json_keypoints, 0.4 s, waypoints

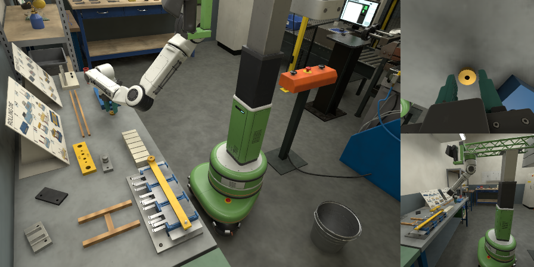R 660 -290 32, 0 0 -100, 68 -73 0, 37. Base. Camera 868 1013 841, -41 -68 -61, -87 48 5
{"arm": {"points": [660.9, -289.6, 152.5, 641.1, -269.0, 32.5, 679.7, -310.8, 32.5]}, "base": [0.0, 0.0, 0.000]}

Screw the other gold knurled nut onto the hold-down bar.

{"arm": {"points": [660.7, -289.9, 136.5, 653.6, -282.5, 16.5, 667.2, -297.3, 16.5]}, "base": [-0.2, 0.5, 0.000]}
